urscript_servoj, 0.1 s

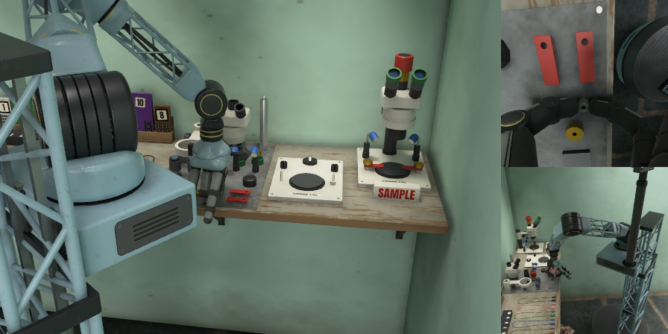R joints -72 66 -50 120 -96 -45 -66, 526 273 4, 0 0 -100, -87 -50 0, 12, tips 0 -20 158, 30 124 157, 0 15 160, -30 124 157. Torso joints 605. Base. Camera -305 -753 717, 62 66 -43, 73 -69 -1
servoj([-1.2549, 1.1441, -0.8812, 2.0861, -1.6795, -0.7872, -1.1504])
rq_move(235)
set_thumb([0.000, -0.020, 0.158])
set_index([0.030, 0.124, 0.157])
set_middle([0.000, 0.015, 0.160])
set_ring([-0.030, 0.124, 0.157])
set_torso([0.605])
set_base([0.000, 0.000, 0.0000])

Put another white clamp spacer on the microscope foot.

servoj([-1.2550, 1.1450, -0.8806, 2.0854, -1.6789, -0.7871, -1.1502])
rq_move(238)
set_thumb([0.000, -0.020, 0.156])
set_index([0.030, 0.121, 0.160])
set_middle([0.000, 0.012, 0.158])
set_ring([-0.030, 0.120, 0.161])
set_base([0.000, 0.000, 0.0003])
